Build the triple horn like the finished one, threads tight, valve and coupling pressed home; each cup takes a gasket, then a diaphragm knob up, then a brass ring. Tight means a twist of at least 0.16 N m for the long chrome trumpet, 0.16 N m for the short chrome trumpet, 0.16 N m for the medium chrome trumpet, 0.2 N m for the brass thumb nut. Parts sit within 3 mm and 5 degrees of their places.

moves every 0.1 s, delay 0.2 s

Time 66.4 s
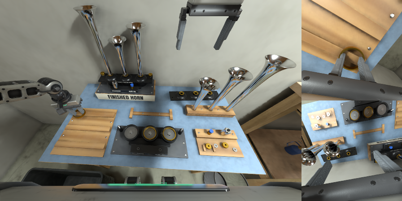C552 R534541334500600500400500499110e591498291 L394632328500600501403500478034e377539269 E500552

L500498500
L503489499
L510479497
L529477490
L547480483
L557483479
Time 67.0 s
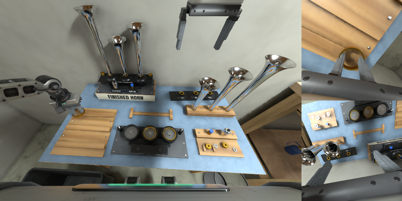C552 R534541334500600500400500499110e591498291 L396627327500600501403500478034e376537267 E500552

L560484478
L561485478e508494517
L560486478499500499500
L561488477
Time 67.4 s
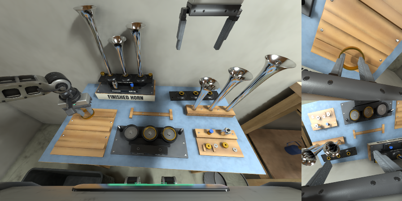C552 R534541334500600500400500499110e591498291 L418620320499600501403500478034e376536268 E500552

L561491476
L561493477
L561496477e536502540
L560500477
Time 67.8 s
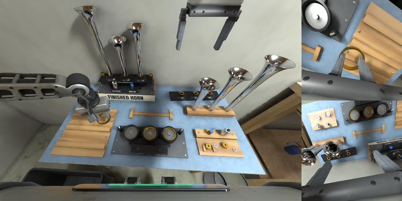C552 R534542334500600500400500499110e591498291 L444615310500600500402500478034e383535280 E500552

L555506478
L537516485
L518522493
L505516498
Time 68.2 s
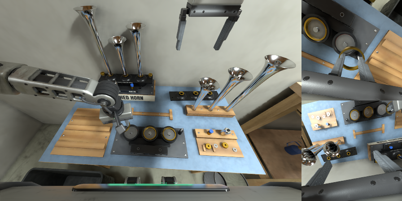C552 R534542334500600500400500499110e591498291 L469615301500600500402500478034e400538296 E500552

L501506500
hold
hold
L499507500
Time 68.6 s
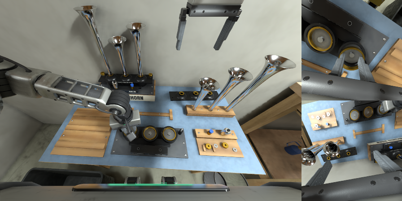C552 R534542334500600500400500499110e591498291 L474621299500600500402500478035e405542299 E500552

L499515500
L499517500
L500514500
L500508500
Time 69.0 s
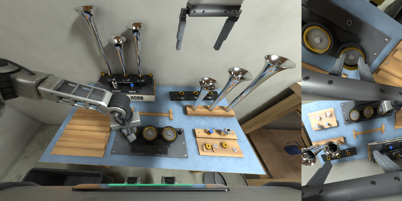C552 R534542334500600500400500499110e591498291 L473625299500600500403500478035e406544299 E500552

hold
hold
L500500500500500500490
hold
hold
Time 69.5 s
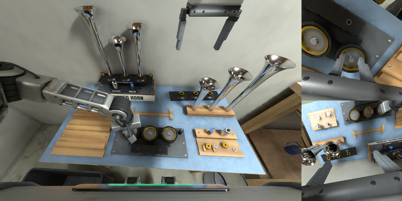C552 R534542334500600500400500499110e591498291 L473628299500600500403500478035e406546299 E500552

hold
L500498500
L500487501
L501476505500495500532
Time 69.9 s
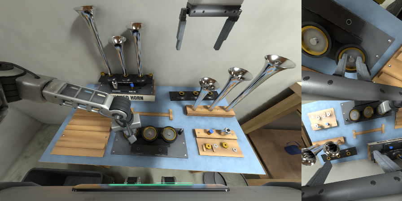C552 R534542334500600500400500499110e591498291 L473628299500600500403500478025e406546299 E500552

L503474519500478500500
L504478533500462500530
L504484536500460500500
L504490528500468500500e506495504
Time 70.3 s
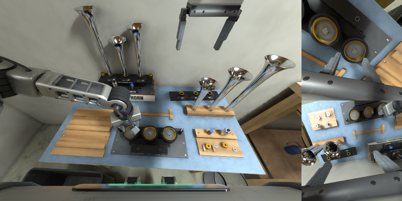C551 R534542334500600500400500499110e591498291 L474619304500600500409500458060e405543299 E500552

L503496515500482500500
hold
L500500500500499500500
hold
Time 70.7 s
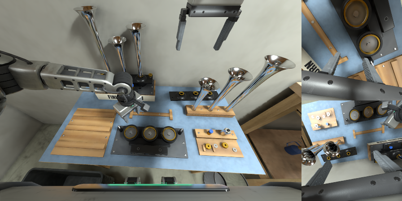C552 R534542334500600500400500499110e591498291 L475616314500600500432500427060e407541300 E500552

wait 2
B500500499
B500500498
B500500496
B500500493
B500500491
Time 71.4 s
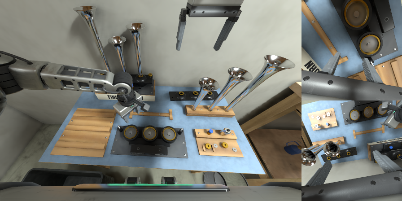C552 R534542334500600500400500499110e591498291 L475616314500600500432500427060e407541300 E500552

B500500490
B500500489
B500500487
B500500485
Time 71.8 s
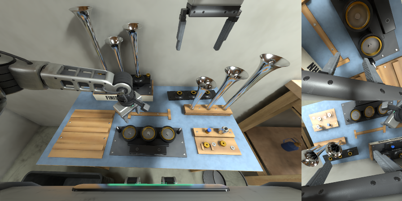C552 R534542334500600500400500499110e591498291 L475616314500600500432500427060e407541300 E500552

B500500484
B500500484
B500500483
B500500483
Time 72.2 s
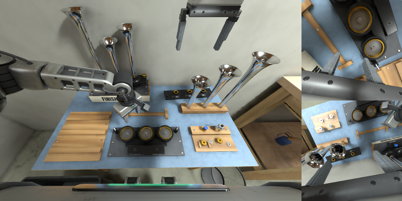C552 R534542334500600500400500499110e591498291 L475616314500600500432500427060e407541300 E500552

B500500482
B500500482
B500500482
B500500483
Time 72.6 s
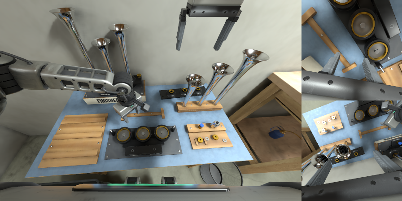C552 R534542334500600500400500499110e591498291 L475616314500600500432500427060e407541300 E500552

B500500484
B500500485
B500500485
B500500486
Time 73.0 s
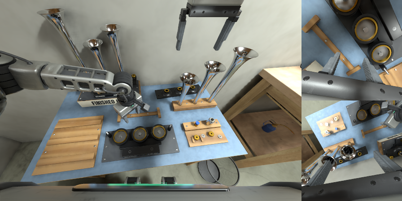C552 R534542334500600500400500499110e591498291 L475616314500600500432500427060e407541300 E500552

B500500488
B500500490
B500500491
B500500492
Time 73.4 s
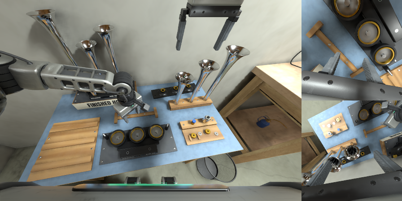C552 R534542334500600500400500499110e591498291 L475616314500600500432500427060e407541300 E500552

B500500494
hold
hold
hold
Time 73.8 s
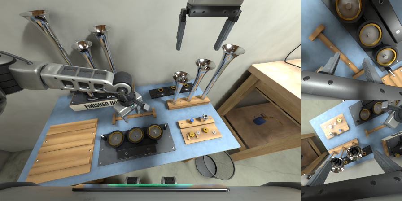C552 R534542334500600500400500499110e591498291 L475616314500600500432500427060e407541300 E500552

hold
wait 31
R508505494500500500485 L504495509500496498505
R519510486500500500460 L510490520501492495513
R532516478 L517483532502488492500
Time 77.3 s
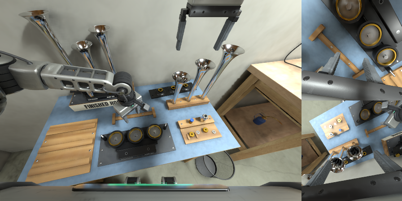C552 R535542334500600500400500499109e591498291 L475615314500600500432500426063e407541300 E500552

R540520471500500500482 L522479540502484490508
R544523468 L525476545501482489500
R545524467500500500492e540522461 L527474547500481487506
R545525467e536524458 L529473547499480486500
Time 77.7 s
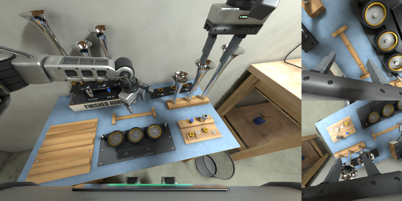C552 R549549324500600501400500499052e604503283 L483608329512599503449509414081e409540301 E500552

R542523468 L530473546499480486506
R534518474 L533474545498481485500
R524513482 L534473545497481484503
R512507491 L535473544496481484500
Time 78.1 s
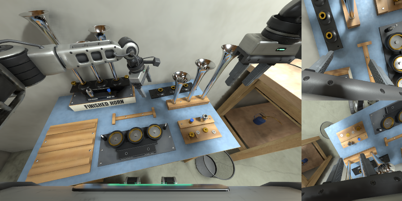C552 R567559311500600501400500499044e620514266 L495596348530595508478515404093e416540305 E500552

L536473542496481484500
L537474539495482483500
L536475535494484484500
L530480527495487487500
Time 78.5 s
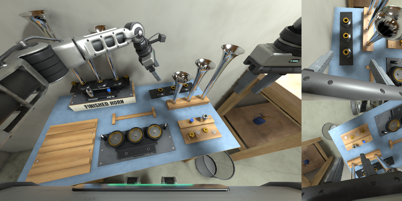C552 R572562307500600501400500499044e624520259 L510585367549586513508510401096e430540308 E500552

L523485519497491490503
L512492510
L504497503500499498500
hold
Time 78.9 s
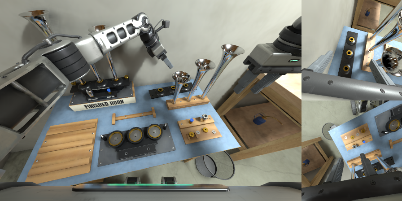C552 R572562307500600500400500499044e624519259 L521577377561577516526500403099e445539310 E500552

hold
L500501500
R501500500
hold
hold
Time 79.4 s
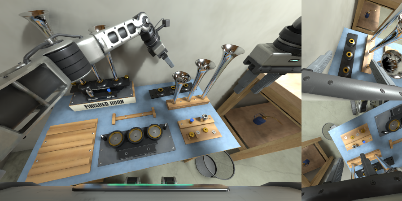C552 R572562307500600500400500499044e624519259 L522577377562577516526500403099e446539310 E500552

hold
R500501500 L500501500
R500505500e499504501 L500505500e499504500
R500512500e499511501 L500512500e499511500
R500518500e499518501 L500518501e500518500
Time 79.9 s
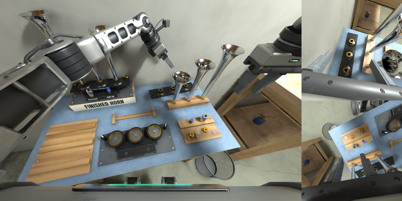C551 R572562307500600500400500499044e624519259 L522577377562577516526500403099e446539310 E500552

R500522500e500521501 L500522501e500522500
R500525500e500521500 L500525500e500522500
R500525500e500521500 L500525500e499522500
R500522500e500522501 L500522500e499522500
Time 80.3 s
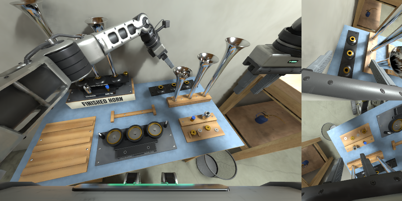C552 R572563307500600500400500499044e624519259 L522578377562577516526500403099e446538310 E500552

R500519500e500520501 L500519500e499520500
R500518500e500518501 L500517500e500518500
R500516500e499516501 L500516500e500517500
R500518500e499517501 L500518500e500518500
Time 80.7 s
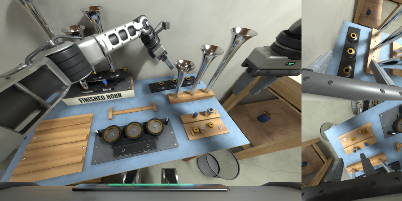C552 R572564307500600500400500499044e624519259 L522579377562577516526500403099e446539310 E500552

R500519500e500518501 L500519500e499518500
R500517500e500517501 L500517500e499517500
R500514500e499515500 L500515500e499515500
R500518500e499518500 L500518500e500519500
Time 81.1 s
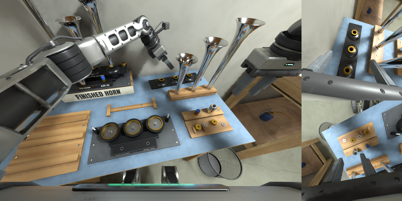C552 R572564307500600500400500499044e624519259 L522580377562577516526500403099e446539310 E500552

R500522500e500522501 L500521500e500522500
R500520500e500520501 L500520500e500520500
R500518500e500518500 L500518500e500518500
R500517500e499518500 L500518500e500518500
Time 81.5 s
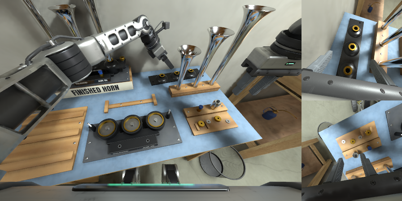C552 R572564307500600500400500499044e624519259 L522579377562577516526500403099e446539310 E500552

R500519500e499520501 L500519500e500519500
R500517500e499519501 L500516500e500518500
R500512500e499516501 L500512500e500515500
R500506500 L500506500e500510500
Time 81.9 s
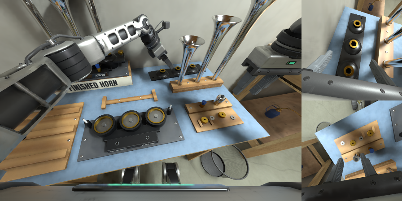C552 R572563307500600500400500499044e624519259 L522579377562577516526500403099e446539310 E500552

Le501503501
hold
hold
L505511500
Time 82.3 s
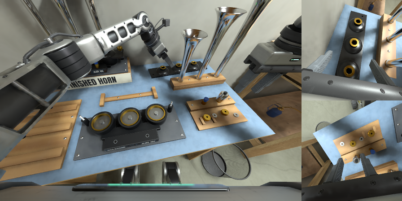C552 R572561307500600501400500499044e624519259 L522577377562577516526500403099e446539310 E500552

L509522501
L512529501
L512528502
L509524501
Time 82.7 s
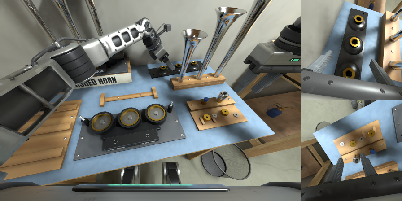C552 R572562307500600500400500499044e624519259 L524583378562577516526500403099e448541309 E500552

L506517501500499500500
L502509501
hold
L500502500
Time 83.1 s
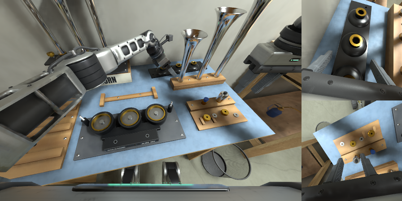C552 R572562307500600500400500499044e624519259 L528591378562577517526500404098e455545308 E500552

hold
L500502500500500500460
L500502500500500500460
L500502500500500501460
L500502500500500501490
L500501500500500501490
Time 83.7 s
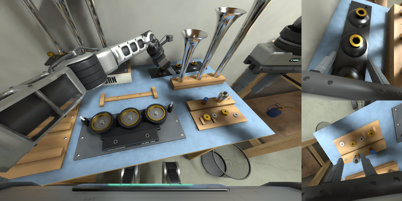C551 R572562307500600500400500499044e624519259 L528591378562577517526500404080e455545308 E500552

L500495500500500500490
L500489500
L500480500
L501476500
L500477500
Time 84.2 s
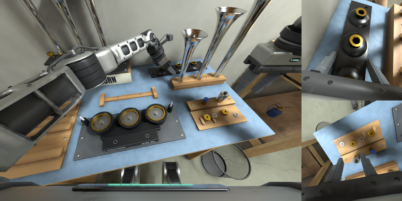C552 R572562307500600500400500499044e624519259 L527590378561578517526500404080e455544308 E500552

L500481500
L500488500
hold
hold
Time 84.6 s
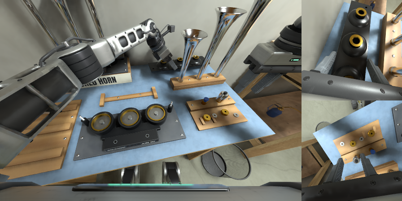C552 R572562307500600500400500499044e624519259 L527581378561578517526500404080e454540309 E500552

L493491495501498498500
L484483489501496498500
L473477482500495499500
L468475476500494499500
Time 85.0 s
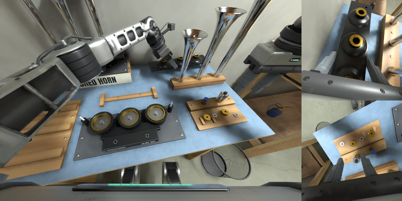C552 R572562307500600500400500499044e624519259 L527580377561577517527500404080e450539309 E500552

L464476472500492499500
L460478470500492499500
L458482470499493499500
L457486470499493499500
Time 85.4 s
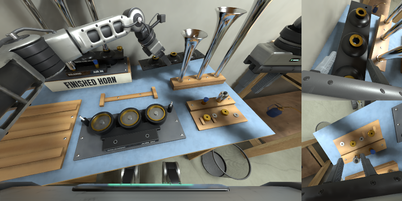C552 R572562307500600500400500499044e624519259 L514570368559577524537501407080e427535308 E500552

L457490470500492500500
L456493469500492500500
L455496469500494499500
L456498469500496499500
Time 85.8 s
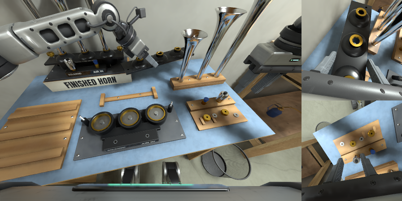C552 R572562307500600500400500499044e624519259 L496564355556577530547500412080e405532300 E500552

L458499466500502499500
L462499464500509500500e466502462
L471500466501519500500e474502469
L482499470501527500500e485502480
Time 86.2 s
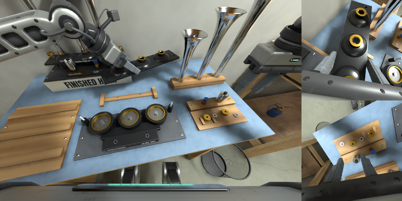C552 R572562307500600500400500499044e624519259 L478564341555577533551500414080e387532285 E500552

L493500476500531499500
L500499482500532499500
L506500485501532499500
L508500487501532499500
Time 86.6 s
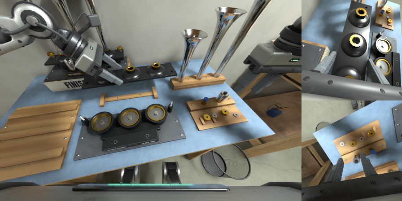C552 R572562307500600500400500499044e624519259 L470564328563577512518500402080e380534276 E500552

L509499488501532499500
L509499489500532499500
L509500488500531500500
L508500488500531500500
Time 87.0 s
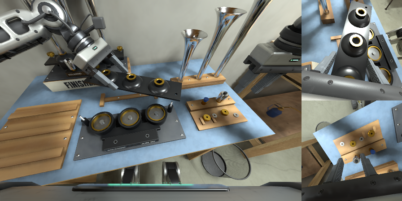C552 R572562307500600500400500499044e624519259 L473564322561577482470501405080e387536284 E500552

L508499488500532499500
L508499488500532499500e528496521
L507500488500531499500e528496519
L506500488500531500500e530496518
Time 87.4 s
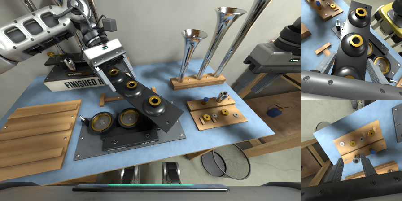C552 R572562307500600500400500499044e624519259 L476564317545577456430501429080e398537295 E500552

L506500488500532500500e529489516
L507500488500532499500e530479514
L506501488499531499500e530475512
L506501489499531500500e531472509
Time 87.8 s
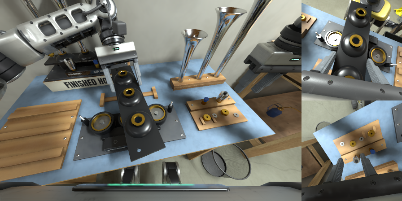C552 R572562307500600500400500499044e624519259 L479565312520578440405501469080e410534302 E500552

L506500489500531500500e533471507
L506499489500531500500e535470505
L506500489500532500500e535471502
L506501490500532500500e536470499
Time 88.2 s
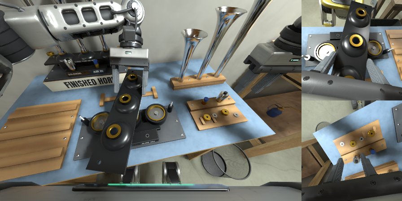C552 R572562307500600500400500499044e624519259 L482565307491578438401501516080e423522306 E500552

L507501491499532500500e536470495
L507500491499532500500e534481496
L508500491500532500500e529492498
L508500491500531501500e526497498
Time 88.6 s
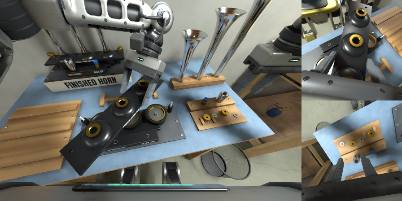C552 R572562307500600500400500499044e624519259 L484566303463578449420501560080e438510306 E500552

L508501492499531501500e525497497
L509503493499530501500e526489493
L507509495500523501500e521491494
L505515496500514501500e515501498
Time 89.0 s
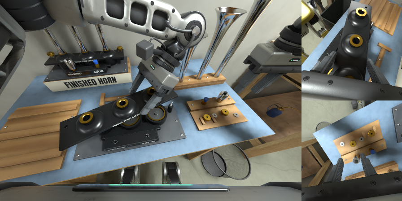C552 R572562307500600500400500499044e624519259 L488567299444578472456500590080e449507305 E500552

L502513498499507501500
hold
hold
hold
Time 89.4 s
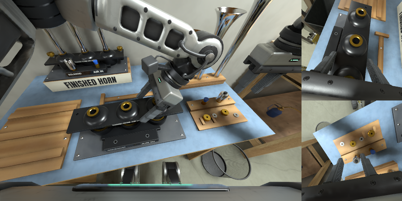C552 R572562307500600500400500499044e624519259 L490572297438577487480500598080e456506304 E500552

L500502500
L499505500501500502500
L499507500
L500507500
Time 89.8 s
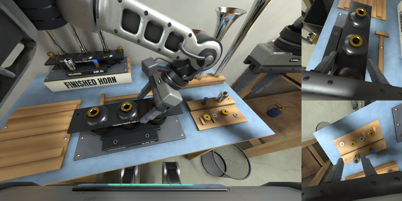C552 R572562307500600500400500499044e624519259 L490573297438577487480500598080e456506304 E500552

L500508500
L500510500
L500511500
L500510500
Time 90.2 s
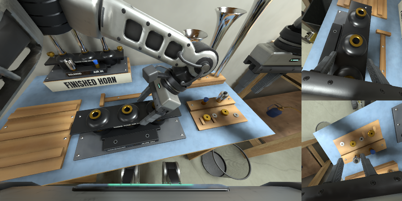C552 R572562307500600500400500499044e624519259 L489577297437577488480499598080e456508305 E500552

L500506500
hold
L501500500500500501500
hold
